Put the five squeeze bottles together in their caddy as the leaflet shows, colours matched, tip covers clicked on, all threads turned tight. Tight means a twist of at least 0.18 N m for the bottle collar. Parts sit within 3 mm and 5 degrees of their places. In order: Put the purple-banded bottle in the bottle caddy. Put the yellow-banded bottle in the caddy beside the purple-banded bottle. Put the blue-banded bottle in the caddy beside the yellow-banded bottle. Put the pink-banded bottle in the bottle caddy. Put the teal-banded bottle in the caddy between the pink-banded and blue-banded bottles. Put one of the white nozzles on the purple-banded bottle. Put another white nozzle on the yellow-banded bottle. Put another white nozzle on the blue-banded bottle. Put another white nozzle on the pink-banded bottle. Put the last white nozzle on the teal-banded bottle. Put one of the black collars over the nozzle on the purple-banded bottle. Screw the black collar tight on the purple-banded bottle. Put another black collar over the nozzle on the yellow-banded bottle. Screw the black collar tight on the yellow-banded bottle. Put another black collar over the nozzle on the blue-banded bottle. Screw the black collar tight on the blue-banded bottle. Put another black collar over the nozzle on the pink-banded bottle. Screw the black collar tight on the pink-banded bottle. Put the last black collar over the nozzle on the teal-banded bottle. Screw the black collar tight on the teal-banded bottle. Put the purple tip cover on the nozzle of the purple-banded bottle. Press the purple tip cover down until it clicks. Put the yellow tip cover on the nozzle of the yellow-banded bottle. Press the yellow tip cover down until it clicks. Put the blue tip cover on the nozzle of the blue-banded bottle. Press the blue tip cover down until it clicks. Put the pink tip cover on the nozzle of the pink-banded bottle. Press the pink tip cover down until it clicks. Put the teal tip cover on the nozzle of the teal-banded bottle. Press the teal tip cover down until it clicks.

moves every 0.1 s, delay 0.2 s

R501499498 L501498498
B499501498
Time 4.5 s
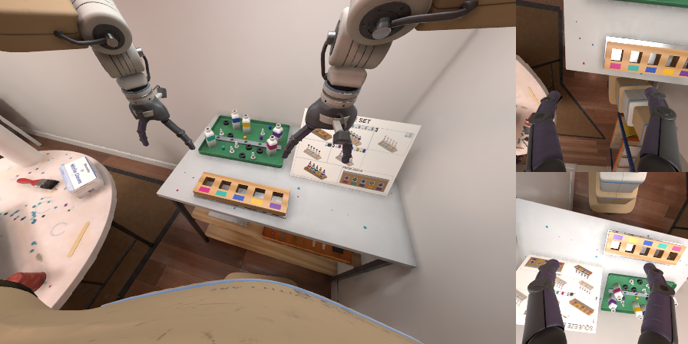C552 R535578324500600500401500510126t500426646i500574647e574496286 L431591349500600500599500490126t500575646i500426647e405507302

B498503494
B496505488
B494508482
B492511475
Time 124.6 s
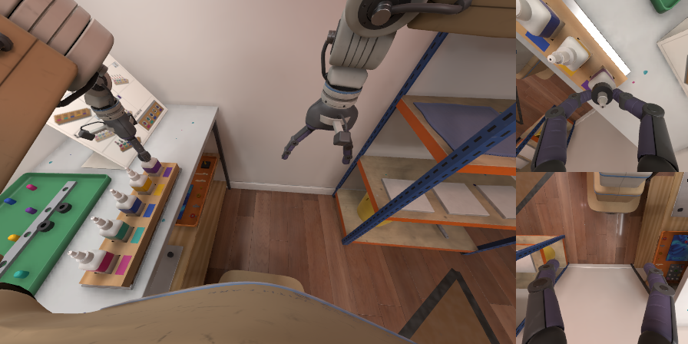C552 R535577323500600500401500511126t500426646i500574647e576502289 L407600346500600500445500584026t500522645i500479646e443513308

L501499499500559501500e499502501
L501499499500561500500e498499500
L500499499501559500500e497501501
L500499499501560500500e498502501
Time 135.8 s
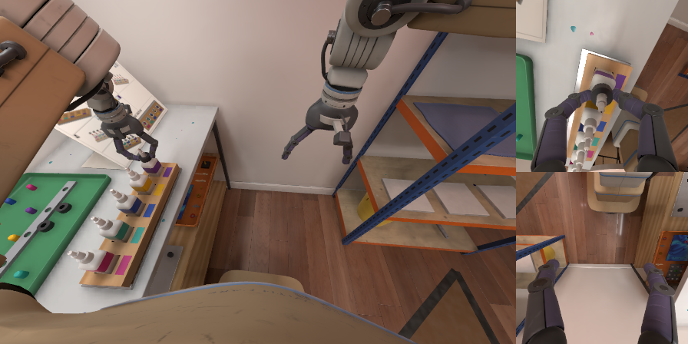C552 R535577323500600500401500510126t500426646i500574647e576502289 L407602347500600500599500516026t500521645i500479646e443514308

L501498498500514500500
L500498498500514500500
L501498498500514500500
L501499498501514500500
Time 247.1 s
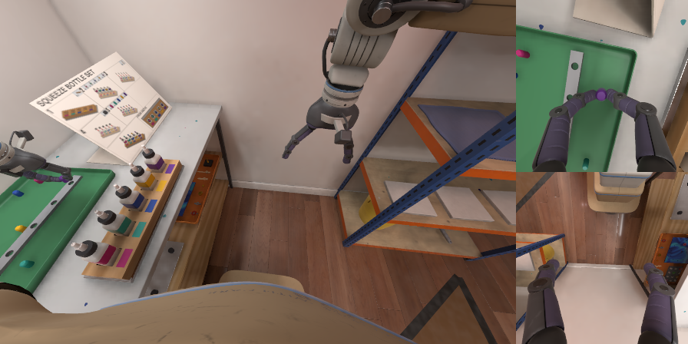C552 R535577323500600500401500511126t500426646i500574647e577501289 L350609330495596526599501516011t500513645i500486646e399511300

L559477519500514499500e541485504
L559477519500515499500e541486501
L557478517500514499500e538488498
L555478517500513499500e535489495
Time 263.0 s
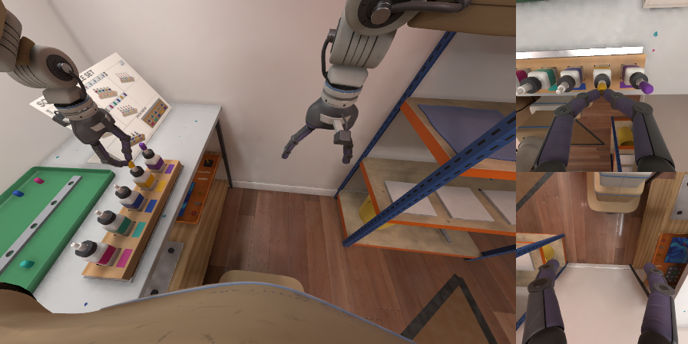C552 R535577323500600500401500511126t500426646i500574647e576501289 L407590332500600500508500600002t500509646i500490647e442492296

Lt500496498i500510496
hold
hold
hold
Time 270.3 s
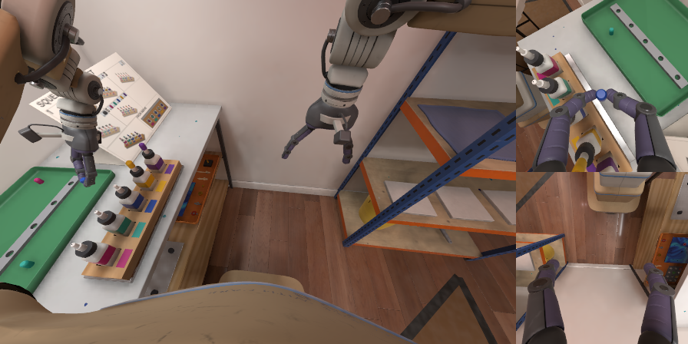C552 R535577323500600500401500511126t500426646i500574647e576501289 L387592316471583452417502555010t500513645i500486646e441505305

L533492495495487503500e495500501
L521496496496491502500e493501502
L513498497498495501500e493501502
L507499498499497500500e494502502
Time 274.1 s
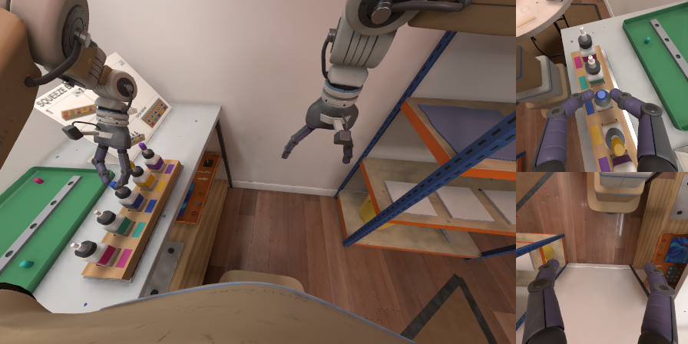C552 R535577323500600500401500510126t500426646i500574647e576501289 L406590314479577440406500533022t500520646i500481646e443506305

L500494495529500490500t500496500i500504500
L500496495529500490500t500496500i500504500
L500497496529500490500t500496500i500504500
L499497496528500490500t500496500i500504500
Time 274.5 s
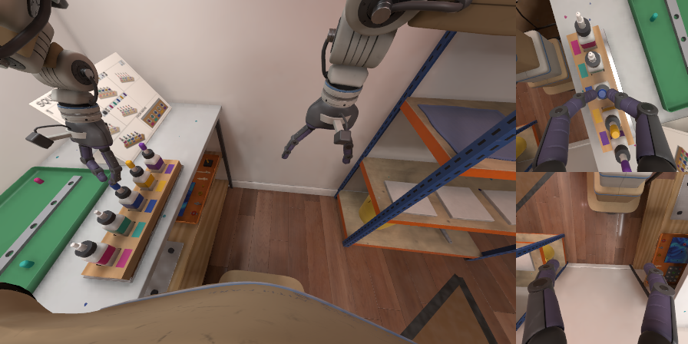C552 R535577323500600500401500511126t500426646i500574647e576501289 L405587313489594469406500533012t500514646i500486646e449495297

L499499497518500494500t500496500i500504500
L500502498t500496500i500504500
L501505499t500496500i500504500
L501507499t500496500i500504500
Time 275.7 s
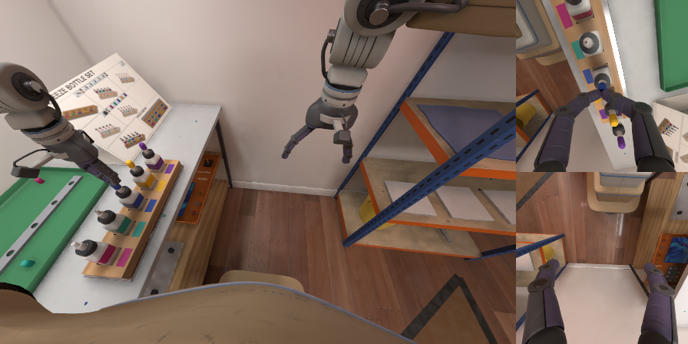C552 R535577323500600500401500511126t500426646i500574647e575502290 L405590314499600500406499533000t500507645i500491646e448489293

L493477499501505502500t500509501i500494500
L475481504503514506500t500515501i500486501e493493496
L456497509504523509500t500513501i500486501
L444512513503528510500
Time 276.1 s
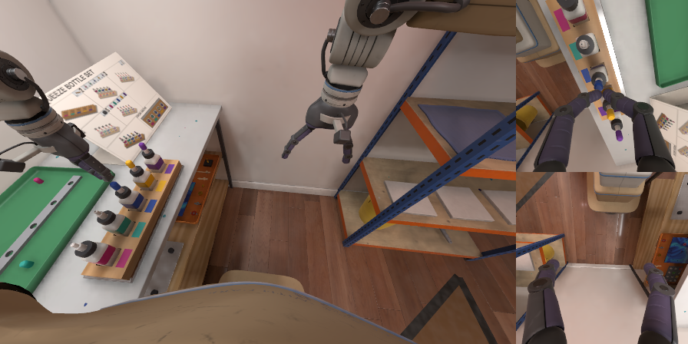C552 R535577323500600500401500511126t500426646i500574647e576501289 L401584314495600503410495543010t500515646i500488646e448486290

L441519515502528511500
L442521514502527512500
L442522513502527513500
L443521513501527514500
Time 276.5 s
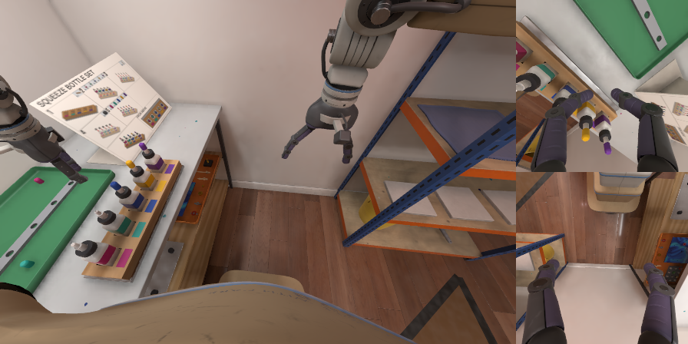C552 R535577323500600500401500511126t500426646i500574647e576501289 L376591321484598510436482574027t500522646i500479647e434495300

L444521513500527514500e466531514
L444521514500527515500e465533511
L442522514499526516500e465536509
L443521513498525516500e465539506
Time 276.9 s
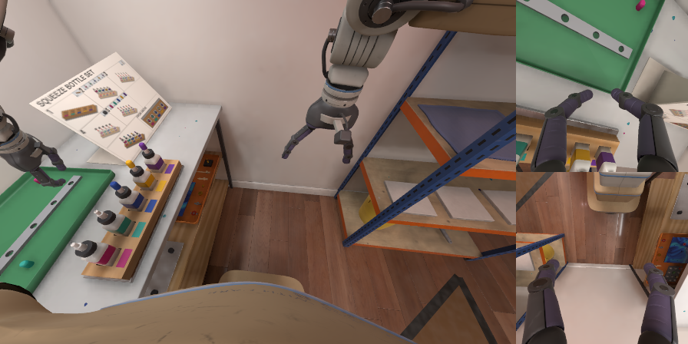C552 R535577323500600500401500510126t500426646i500574647e576501289 L354600326472595517469475592027t500522646i500478647e423504305

L443522513497525516500
L443522514496525517500
L444521514495524517500
L447520513495523517500
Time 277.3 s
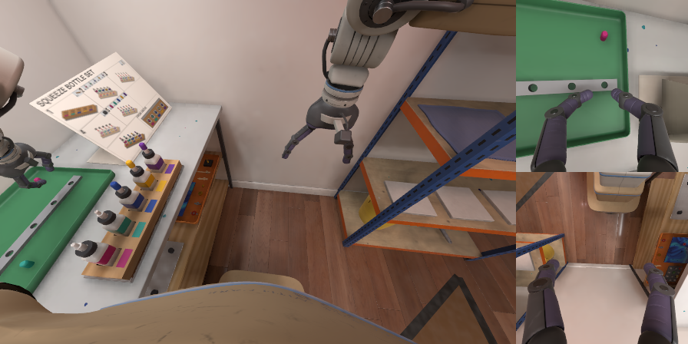C552 R535577323500600500401500511126t500426646i500574647e577501289 L329610333460588525511477597027t500522646i500478647e407520307

L451519512495520516500
L459515510496516514500
L470510507497513511500
L480506505498509508500
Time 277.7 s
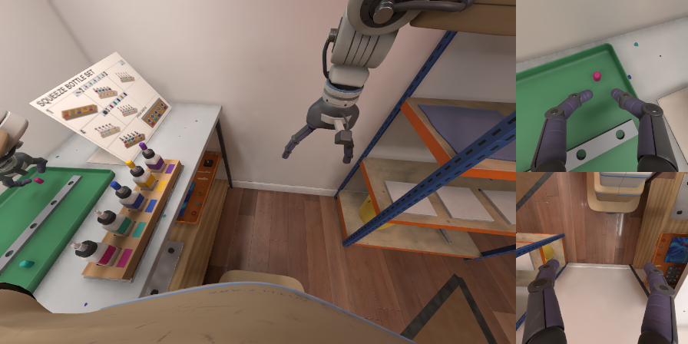C552 R535577323500600500401500511126t500426646i500574647e577501289 L306619338450581531544493590027t500522646i500478647e392539302

L490502503500505504500
L496500501501502502500
L499499499501501501500
hold
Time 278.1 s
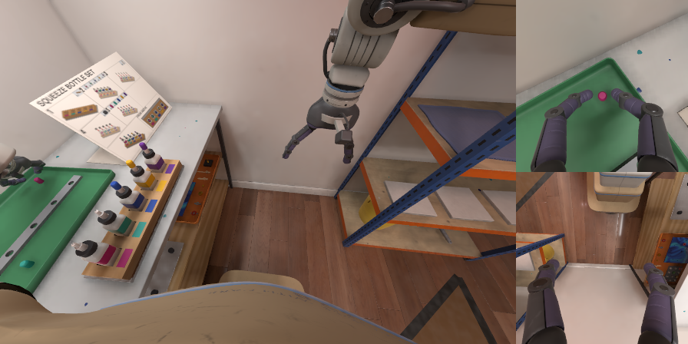C552 R536577323500600500401500510126t500426646i500574647e577501289 L298622341446577535554500584027t500522646i500478647e383548293

hold
L502498499500500501500
hold
L502497498500500500500
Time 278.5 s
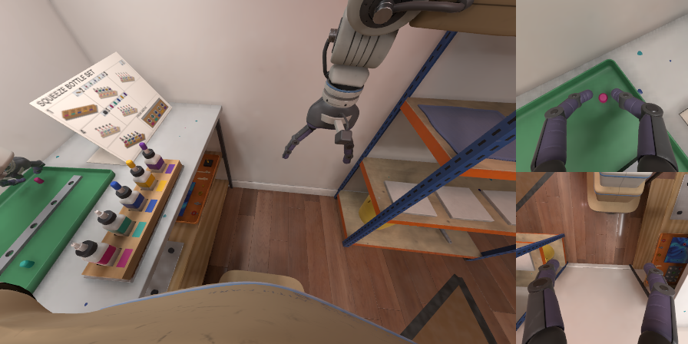C552 R536577323500600500401500511126t500426646i500574647e577501289 L297622341446576535554500584027t500522646i500478647e383549293

hold
hold
hold
hold
L504497498
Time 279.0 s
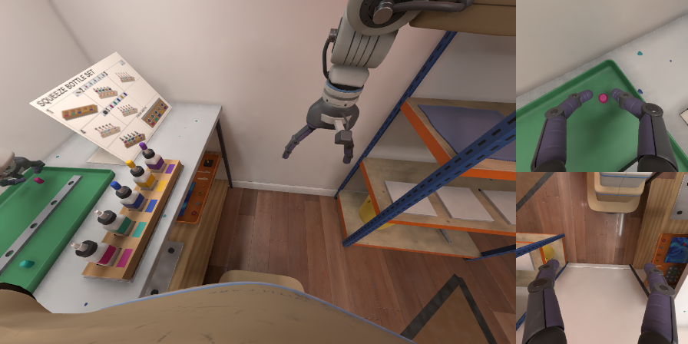C552 R536577323500600500401500510126t500426646i500574647e577501289 L297622341446577535554500584027t500522646i500478647e383549293

hold
hold
hold
L503506497
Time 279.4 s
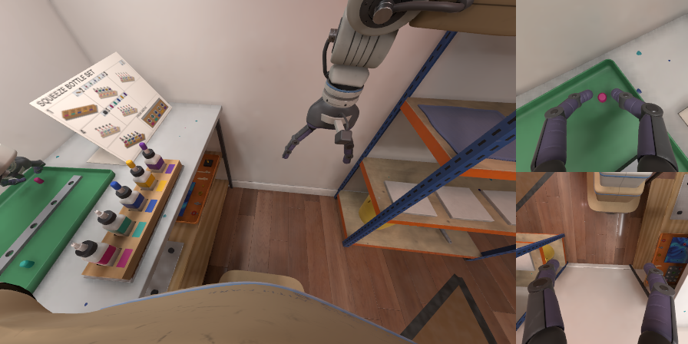C552 R536577323500600500401500511126t500426646i500574647e577501289 L298622341446577535554500584027t500522646i500478647e383548294

L503515498t500494500i500505500
L502516498
L502511498t500494500i500505500
L503505498t500494500i500505500
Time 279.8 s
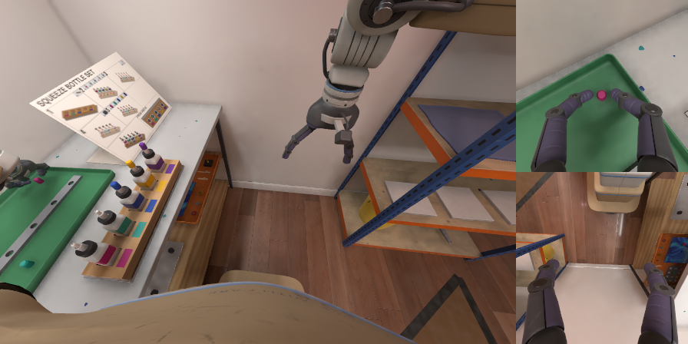C552 R536577323500600500401500510126t500426646i500574647e577501289 L298627341446577535554500584022t500519646i500480647e383551293

Lt500495500i500505500
Lt500497500i500502500
Lt500496498i500506497
L502496498t500493496i500512495
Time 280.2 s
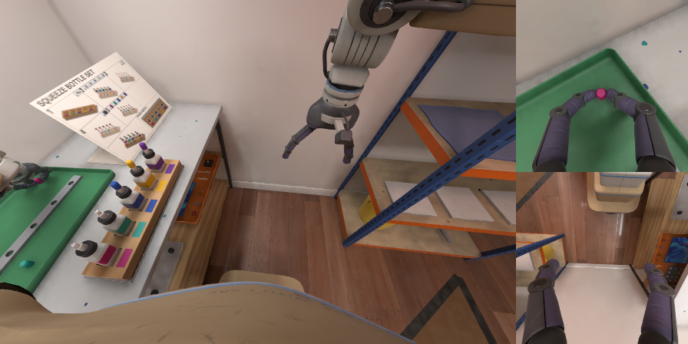C552 R536577323500600500401500510126t500426646i500574647e577501289 L298629341446577535554500584013t500514647i500484647e381554291

L504487497500499498500t500494497i500510496
L509478495501495496500t500496498i500507497
L524479489502486490500i500508497
L539484483503478484500e524465525
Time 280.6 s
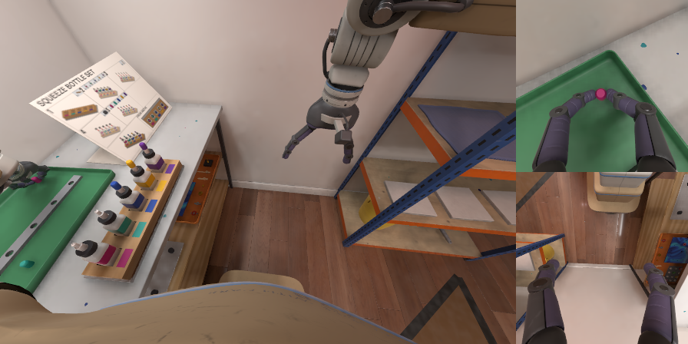C552 R536577323500600500401500511126t500426646i500574647e577501289 L299627341447578534553499585011t500513646i500485646e382552291

L547490479502473481500t500494498i500509497e524465519
L550493477501471481500t500493497i500511496e522467515
L549494476500470483500t500492497i500512496
L550494477499469484500t500491496i500514494
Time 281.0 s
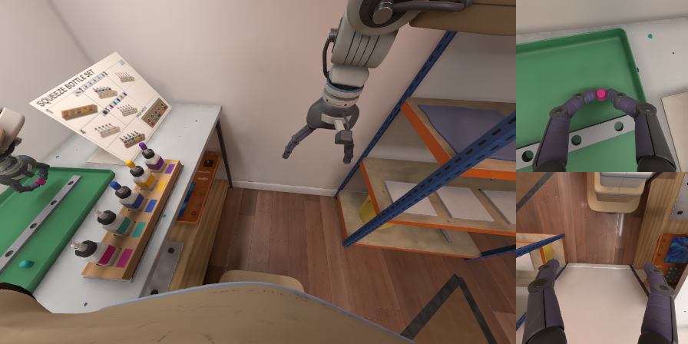C552 R536577323500600500401500511126t500426646i500574647e577501289 L314621333456587522521486597012t500513646i500485646e392538302

L550494477498469485500t500490496i500515494
L551495477497468486500
L547495478495469489500
L543495480494472491500
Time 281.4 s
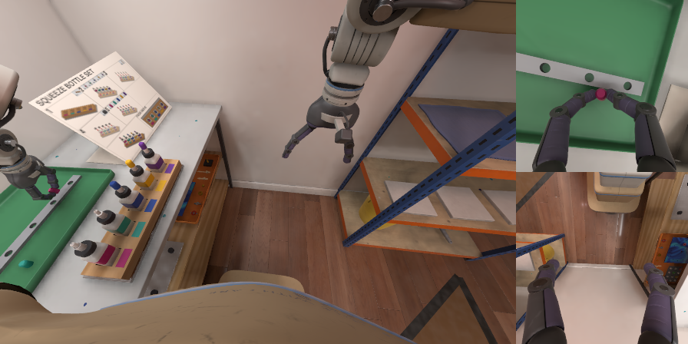C552 R535576323500600500401500511126t500426646i500574647e576501289 L338619322473596503468488594011t500513645i500485646e404523306

L537496483495476492500
L528496487496482495500
L516497492497490497500
L507498496t500492497i500513495
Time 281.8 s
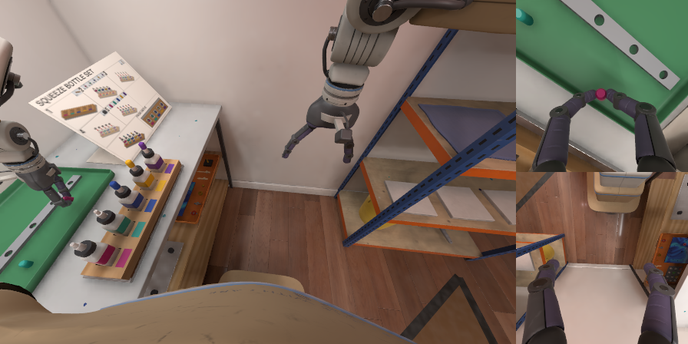C552 R535576323500600500401500511126t500426646i500574647e576501289 L353618315484598490437498578011t500513645i500485646e409517307

L502499499499499499500t500495498i500508497
Lt500497499i500506498
hold
hold
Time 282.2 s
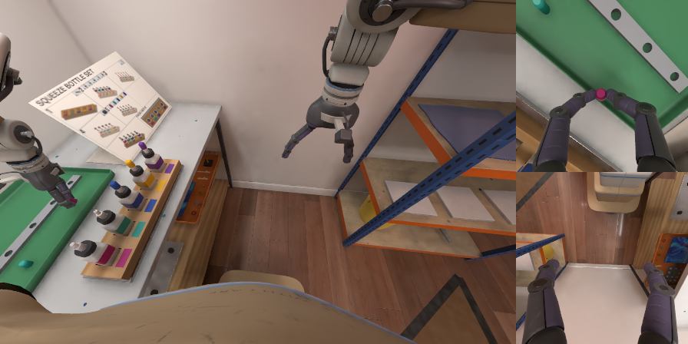C552 R535576323500600500401500510126t500426646i500574647e576501289 L355618315486598487434500575011t500513646i500485646e410516307

hold
hold
L500499499
hold
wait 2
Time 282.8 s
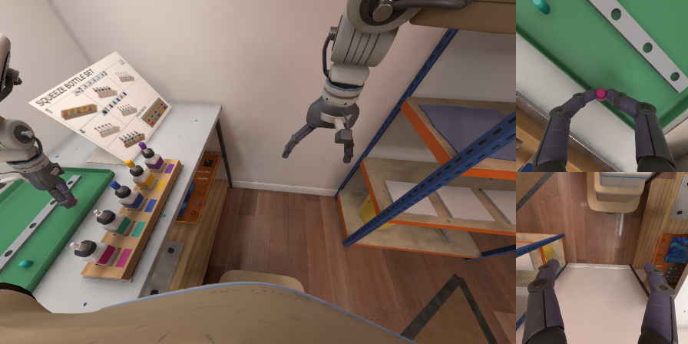C552 R535576323500600500401500511126t500426646i500574647e576501289 L355618315486598487434500575012t500514646i500485646e409516307

R501498498e498499501 L501497499e498498500
R501494498e498495501 L501493499e499496500
R501489498e497490501 L500488499e501494501
R501484498e497486501 L500483498e501491502
R501479499e497481500 L501478499e502486502
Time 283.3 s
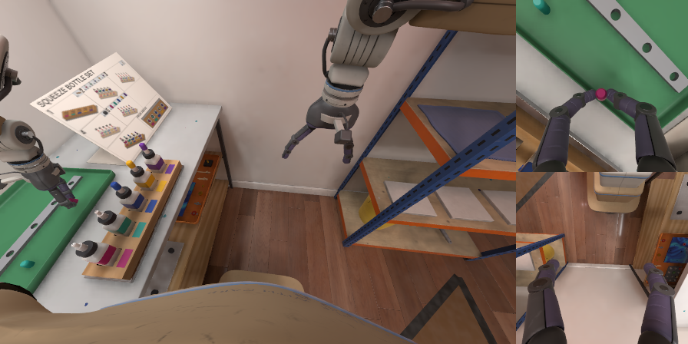C552 R535577323500600500401500511126t500426646i500574647e576501289 L355619315486598487434500575012t500514646i500485646e409517307

R501475498e496478499 L501474499e502482501
R501473498e496477498 L501472499e502481500
R501475498e496479499 L501474498e501482500
R501477498e497481500 L501477498e501483501
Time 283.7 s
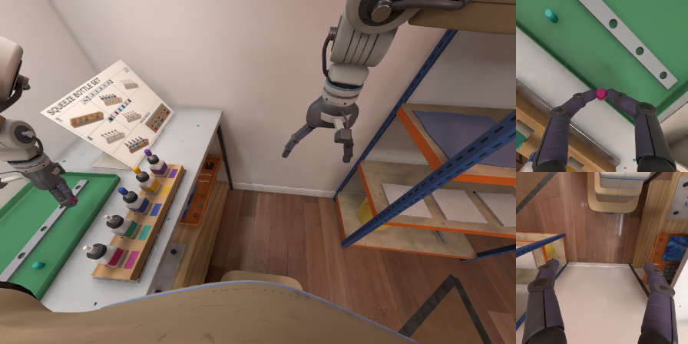C552 R535576323500600500401500510126t500426646i500574647e576499289 L355618315486598487434500576012t500514646i500485646e410517308

R501479498e497481501 L501478499e500484501
R501478499e497480501 L501477499e500483501
R501477499e497479501 L501477498e500481500
R501477498e497479500 L501477498e499481500
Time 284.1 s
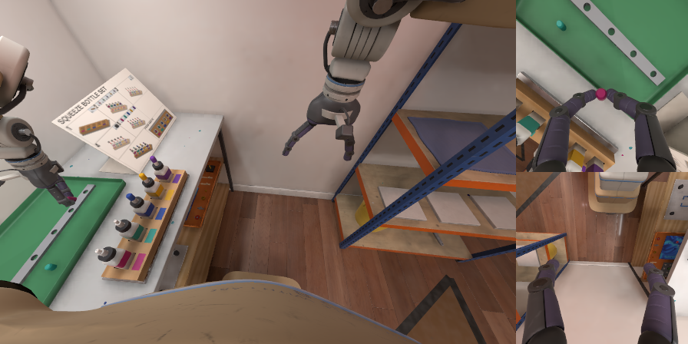C552 R535575324500600500401500511126t500426646i500574647e576499289 L355617316486598487434500576012t500514646i500485646e411518308

R501480498e498481500 L501478499e500483500
R501479498e497481500 L501477499e500483501
R502480498e497481501 L501479499e500484501
R502478498e498480501 L501478499e500483501
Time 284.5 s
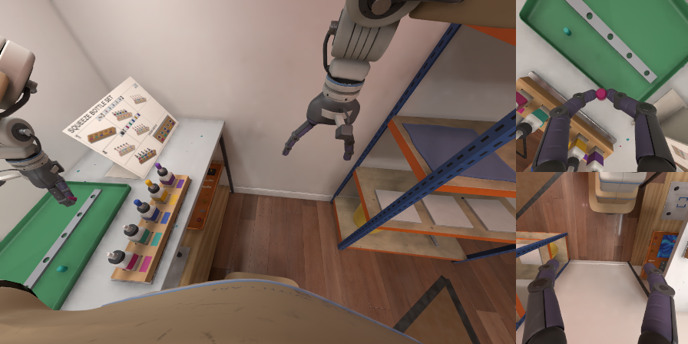C552 R535575324500600500401500511126t500426646i500574647e576500289 L355617316486598487434500575012t500514646i500485646e411520309

R501477498e497479501 L501477498e500482501
R501476498e497478500 L501476498e500481501
R501478498e497479500 L502476498e500482501
R501477498e497480501 L501476499e500482501
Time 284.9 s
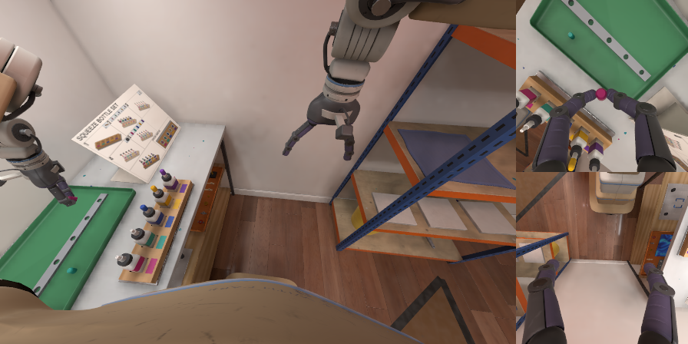C552 R535575324500600500401500511126t500426646i500574647e576499289 L355617316486598487434500575012t500514646i500485646e412520309

R501478498e497480501 L501477499e499483501
R501478498e497479501 L501477499e499483501
R502482498e498481502 L501481498e499485501
R502487498e499486502 L501486498e499489501
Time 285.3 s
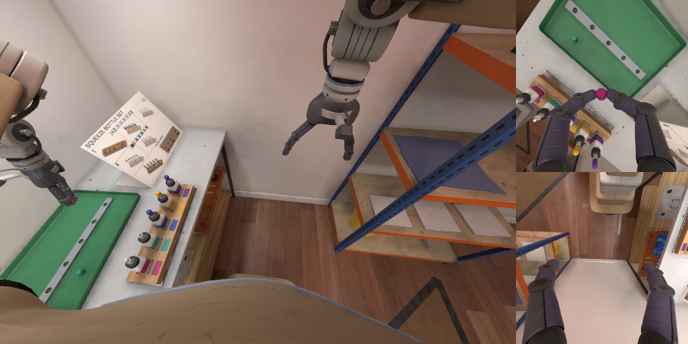C552 R535575324500600500401500511126t500426646i500574647e576501289 L355617316486598487434500576012t500514646i500485646e412522309

R501492498e498493502 L501491498e500496501
hold
hold
hold
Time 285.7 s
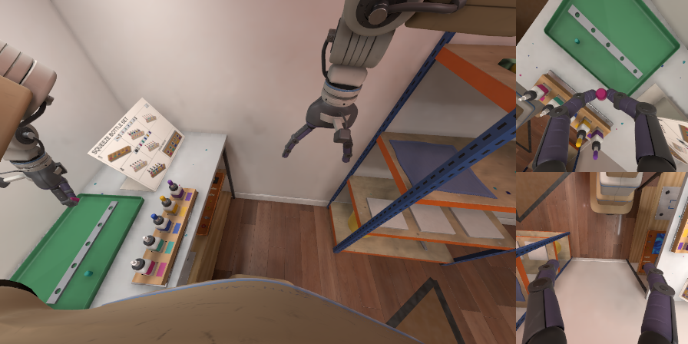C552 R535577324500600500401500510126t500426646i500574647e576502290 L355619316486598487434500575012t500514646i500485646e412525310

hold
hold
R502498498 L511502491499493499500
L521507483496484497500
L531512475493475497500
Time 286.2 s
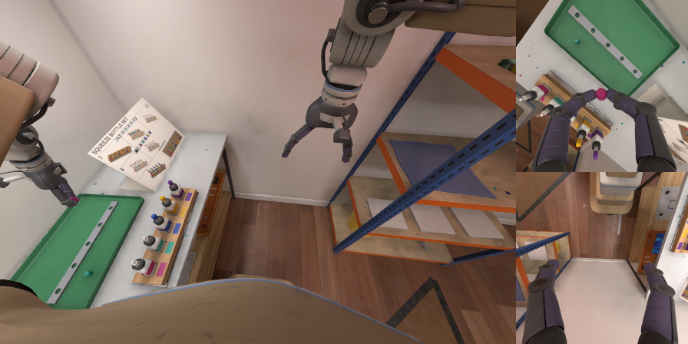C552 R535577324500600500401500510126t500426646i500574647e576502289 L355619316486598487434500576012t500514646i500485646e412525310

L538516470490470497500t500495498i500507497
L543518466488466497500
L544519464486465498500t500494498i500509497
L544520464484466500500t500493497i500511496
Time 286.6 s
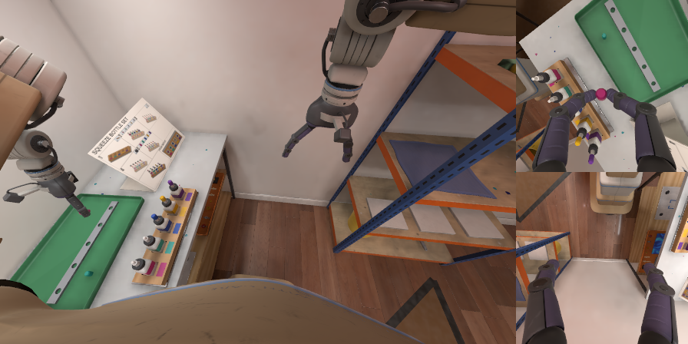C552 R536577324500600500401500511126t500426646i500574647e576502289 L369626305498596473411511544012t500513646i500485646e415527311

L544520464483467502500t500492497i500512496
L542518466483469503500t500491497i500514495
L539517469483472504500t500490496i500515494e502526502
L531514475485478504500e505530502
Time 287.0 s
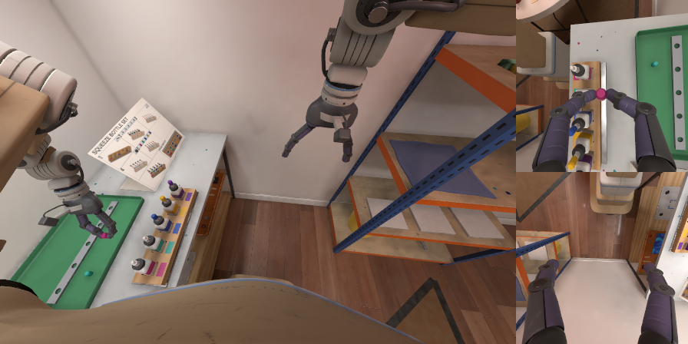C552 R535577324500600500401500511126t500426646i500574647e576502289 L386634291513589456401514498011t500513646i500485646e416530311

L525510480488483503500e506528500
L517505486492489502500e503519500
L510503491495493502500e501510499
L505501495t500492497i500513495e500506500
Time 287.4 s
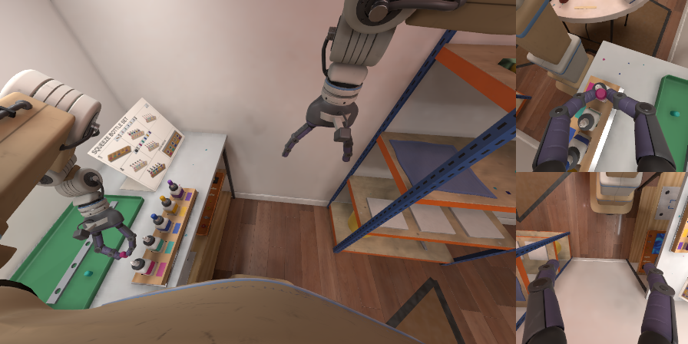C552 R535577324500600500401500510126t500426646i500574647e576502289 L401641280526578444408503461011t500513646i500485646e419543312

L503499497500499500500t500496498i500508497e501505500
L502499498500499500500t500497499i500506498e500505500
Le498502500
hold
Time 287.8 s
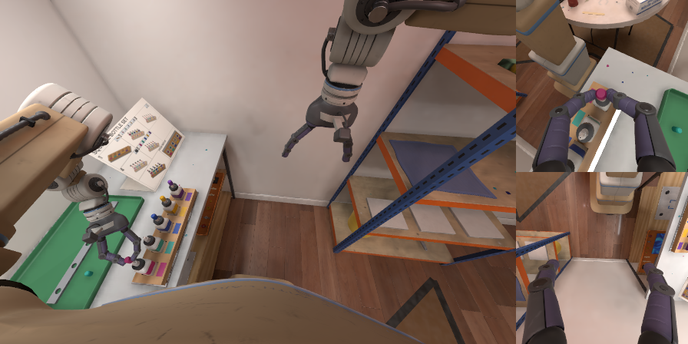C552 R535577324500600500401500510126t500426646i500574647e576502289 L402641278527577443410500457011t500513646i500485646e420545312

Lt500495498
hold
hold
L500502498
